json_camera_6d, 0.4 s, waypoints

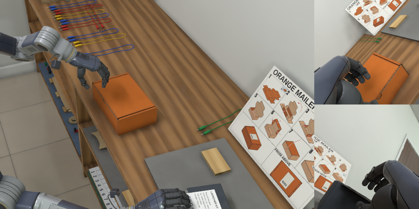R 72 294 1245, 89 18 41, 40 -74 -54, 33, tips 15 23 124, 21 71 125, 4 71 125, -12 71 122, -27 73 109. L -224 -71 1520, 13 74 66, -99 15 4, 44, tips 15 -17 124, 21 -76 125, 4 -76 125, -12 -77 122, -28 -78 109. Base. Camera 1925, 4 -76 -65
{"right": {"position": [0.072, 0.294, 1.245], "rotation": [-0.206, -0.647, 0.734, 0.399, -0.740, -0.541], "gripper": 0.033, "thumb": [0.015, 0.023, 0.124], "index": [0.021, 0.071, 0.125], "middle": [0.004, 0.071, 0.125], "ring": [-0.012, 0.071, 0.122], "little": [-0.027, 0.073, 0.109]}, "left": {"position": [-0.224, -0.071, 1.520], "rotation": [0.071, 0.657, -0.751, -0.988, 0.148, 0.035], "gripper": 0.044, "thumb": [0.015, -0.017, 0.124], "index": [0.021, -0.076, 0.125], "middle": [0.004, -0.076, 0.125], "ring": [-0.012, -0.077, 0.122], "little": [-0.028, -0.078, 0.109]}, "base": [0.000, 0.000, 0.000]}

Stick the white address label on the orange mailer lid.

{"right": {"position": [0.080, 0.293, 1.248], "rotation": [-0.205, -0.647, 0.734, 0.401, -0.740, -0.540], "gripper": 0.032, "thumb": [0.015, 0.023, 0.124], "index": [0.021, 0.071, 0.125], "middle": [0.004, 0.071, 0.125], "ring": [-0.012, 0.070, 0.122], "little": [-0.028, 0.073, 0.109]}, "left": {"position": [-0.224, -0.071, 1.520], "rotation": [0.071, 0.657, -0.751, -0.989, 0.146, 0.034], "gripper": 0.044, "thumb": [0.015, -0.017, 0.124], "index": [0.021, -0.076, 0.125], "middle": [0.004, -0.076, 0.125], "ring": [-0.012, -0.078, 0.122], "little": [-0.028, -0.078, 0.109]}, "base": [0.000, 0.000, 0.000]}
